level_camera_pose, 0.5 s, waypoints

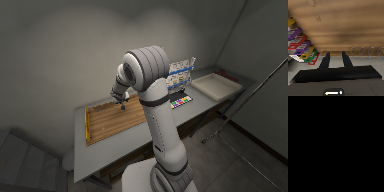R -165 557 562, -3 87 49, -92 16 -34, 39. Base. Head -14 41. Camera 715, 0 66 75, 100 0 0
R459639391497587549408516466039 B500500500 E500500

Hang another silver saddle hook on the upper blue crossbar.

R410654386477576561409505459039
